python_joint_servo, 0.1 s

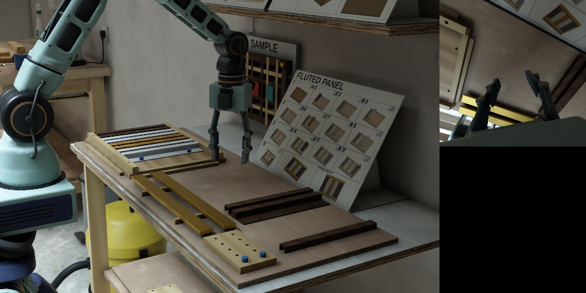R joints 3 28 2 99 -1 53 -39, 529 -11 952, 0 0 -100, 63 -78 0, 68. Torso joints 340. Base. Camera -220 -1288 1418, 47 83 -29, 87 -49 0
arm.servo_j([0.048, 0.490, 0.034, 1.729, -0.023, 0.924, -0.686])
arm.gripper.move(0.068)
torso.move(0.340)
base.move(0.000, 0.000, 0.000)

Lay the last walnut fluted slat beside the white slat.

arm.servo_j([0.092, 0.494, -0.010, 1.723, 0.005, 0.926, -0.621])
